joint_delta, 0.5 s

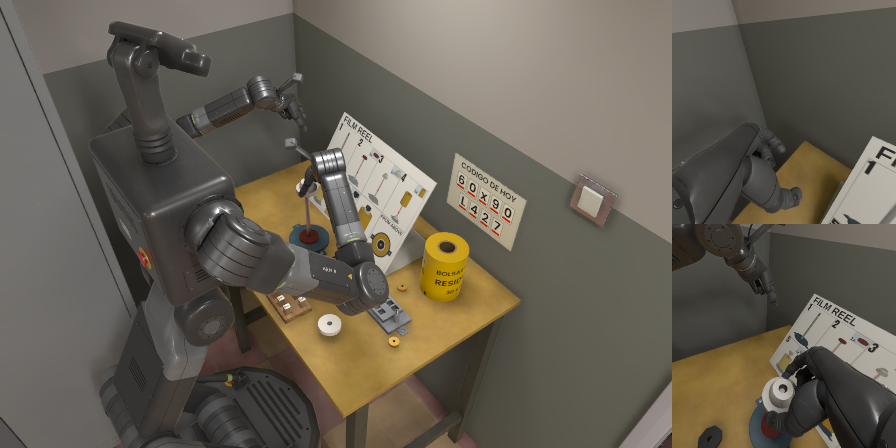R joints 45 12 -55 107 45 -73 46, 389 121 206, -25 38 -89, 84 55 0, 33, tips 15 12 124, 15 76 125, 6 45 63, -10 43 56, -22 41 51. L joints 31 47 -21 106 22 -83 91, 549 367 227, 42 -27 -87, -54 -84 0, 36, tips 15 -12 125, 16 -83 125, 6 -44 74, -10 -40 66, -22 -39 60. Torso joints 381. Base. Camera -234 -826 1097, 45 59 -67, 79 -61 0

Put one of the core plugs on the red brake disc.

R418514463429452620440485t501516498i502484497m500500500r500500500l501499500 Lt500500500i500500500m500500500r500500500l500500500 B500500500
